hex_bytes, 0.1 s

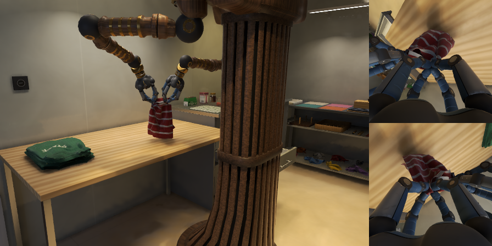R -118 234 1730, -45 88 16, -73 -46 51, 8, tips 0 -15 173, 13 -2 173, 0 12 172, -12 -3 171. L -210 234 1713, 34 88 33, -47 46 -76, 5, tips 0 14 174, 11 1 172, -2 -10 171, -10 1 171. Base. Camera 1319, 0 22 98, 100 0 0

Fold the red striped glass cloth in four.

7FD7F27EF80884A759FFF80080080080080080080080080080080080084E8227EF81179D768FFF80080080080080080080080080080C8017F6800800800
